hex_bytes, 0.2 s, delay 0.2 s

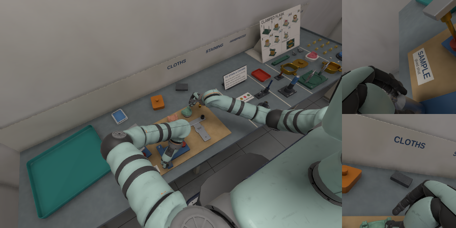R 55 722 597, -47 88 1, 1 0 100, 5, tips 13 27 104, 13 52 105, 6 37 62. L -71 754 273, 0 100 0, 55 0 83, 24, tips 13 -21 105, 20 -58 105, 5 -57 105. Base. Camera 827, -6 80 59, 100 8 0

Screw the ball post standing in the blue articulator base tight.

8037FD800800800800F0A80080080080080080080080080080180180480B80E2EBB52800800800800800800800800800800800800
